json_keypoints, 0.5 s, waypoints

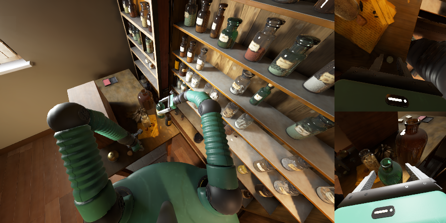R 653 -12 103, 12 80 -59, 99 -15 0, 101. L 376 159 8, 8 -17 -98, -90 -44 0, 45. Base. Camera 105 -8 847, 55 -6 -83, -11 -99 0
{"right": {"points": [637.7, -107.4, 174.2, 592.8, -2.6, 103.1, 712.4, -20.9, 103.5]}, "left": {"points": [366.3, 178.9, 125.5, 347.2, 144.2, 7.7, 405.5, 172.9, 7.7]}, "base": [0.0, 0.0, 0.000]}

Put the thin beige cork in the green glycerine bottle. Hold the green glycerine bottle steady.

{"right": {"points": [637.8, -107.1, 173.7, 608.3, -4.7, 102.5, 697.3, -18.4, 102.8]}, "left": {"points": [366.1, 179.1, 125.1, 362.8, 152.1, 7.3, 389.6, 165.4, 7.3]}, "base": [0.0, -0.1, 0.000]}
